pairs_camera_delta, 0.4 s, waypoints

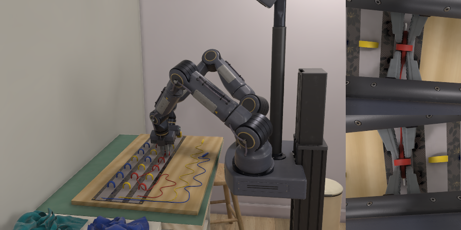R -27 171 1914, -6 99 -12, -97 -3 22, 10. L -36 181 1874, 11 80 59, 97 3 -22, 10. Base. Camera 1478, -3 -97 -25

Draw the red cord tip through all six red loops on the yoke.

R: position x=+0 y=+0 z=+0 rotation rx=+0.1 ry=+0.0 rz=+0.1 grip=-9 | L: position x=+0 y=+0 z=+0 grip=+31 | base forward=+0 left=+0 turn_left=+0.0
